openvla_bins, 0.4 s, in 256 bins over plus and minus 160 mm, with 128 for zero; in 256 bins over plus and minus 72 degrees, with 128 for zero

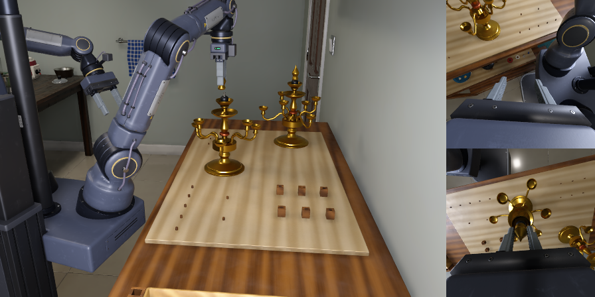R -5 -219 1291, 0 93 36, 21 -35 91, 27. L -362 -132 1336, 47 88 0, -56 30 -77, 60. Base. Camera 581, 0 -93 -36

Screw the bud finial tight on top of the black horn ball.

134 132 129 128 128 128 0 128 128 128 128 128 128 140 128 128 128
